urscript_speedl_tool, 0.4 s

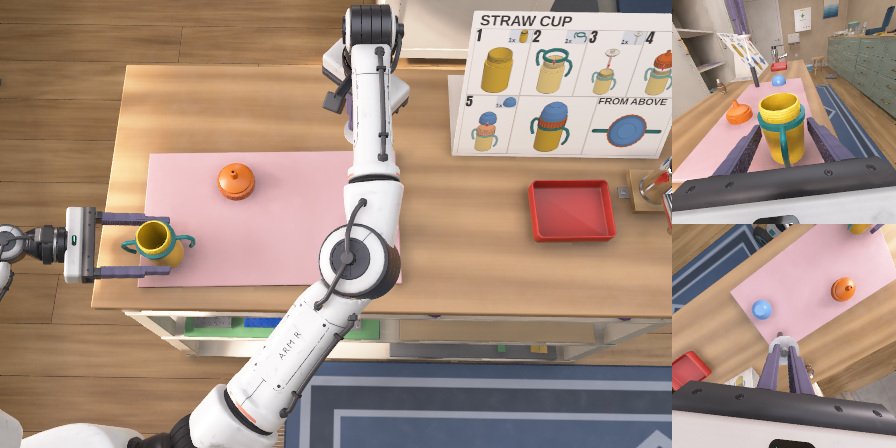R 45 942 514, 0 100 0, -75 0 66, 15. L -315 1119 362, 94 32 10, 10 0 -99, 84. Camera 1177, 0 94 34, 100 0 0

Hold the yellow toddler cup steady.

speedl(in_tool([0.209, 0.107, -0.001, 0.01, 0.00, -0.74]), a=5) # right
rq_move(233) # right
speedl(in_tool([0.000, 0.000, 0.000, 0.01, 0.00, 0.00]), a=5) # left
rq_move(133) # left
